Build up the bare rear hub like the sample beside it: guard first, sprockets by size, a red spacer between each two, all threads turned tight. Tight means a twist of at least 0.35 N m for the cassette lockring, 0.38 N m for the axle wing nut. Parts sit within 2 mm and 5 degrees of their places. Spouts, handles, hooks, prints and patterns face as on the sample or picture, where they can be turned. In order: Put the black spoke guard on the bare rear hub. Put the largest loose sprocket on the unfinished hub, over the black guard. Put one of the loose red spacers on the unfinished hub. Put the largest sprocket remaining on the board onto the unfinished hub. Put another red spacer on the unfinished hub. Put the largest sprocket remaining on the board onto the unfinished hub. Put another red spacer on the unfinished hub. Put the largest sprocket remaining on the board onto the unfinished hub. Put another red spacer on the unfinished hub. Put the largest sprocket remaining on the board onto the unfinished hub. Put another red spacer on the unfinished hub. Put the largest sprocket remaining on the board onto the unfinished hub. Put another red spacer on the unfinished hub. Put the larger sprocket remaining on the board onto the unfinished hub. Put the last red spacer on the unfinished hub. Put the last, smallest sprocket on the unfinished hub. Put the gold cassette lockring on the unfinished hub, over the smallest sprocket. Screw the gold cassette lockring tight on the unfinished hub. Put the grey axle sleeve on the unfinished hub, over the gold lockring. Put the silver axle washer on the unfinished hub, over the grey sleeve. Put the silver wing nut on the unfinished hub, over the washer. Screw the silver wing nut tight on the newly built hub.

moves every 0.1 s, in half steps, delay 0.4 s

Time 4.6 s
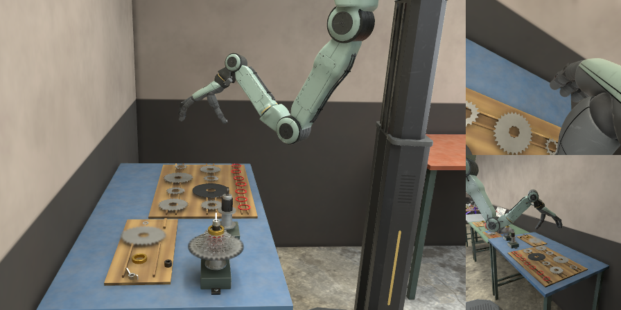C518 R474603672499600500401499517115t520469637i527642638m505642639r484643634e558596630

R518588456500504500500t500498499m500502500
R512580465
R509564475
R506546483
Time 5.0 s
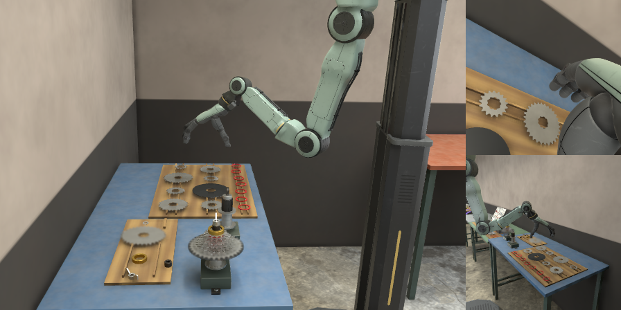C518 R479623658499600501402499521115t520475640i527637640m505639640r484643634e573604615

R501524492
hold
hold
R502500500
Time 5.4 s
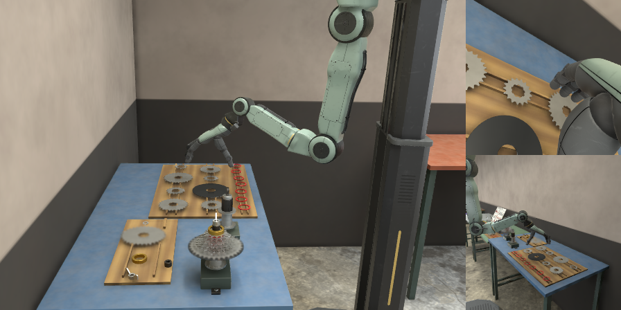C518 R482639651499600501402499522115t520471638i527642638m505642639r484643634e583606607

R502508500t500499499m500501499r500501500
R502518500
R502540500
R502560500
R502564500t501499500
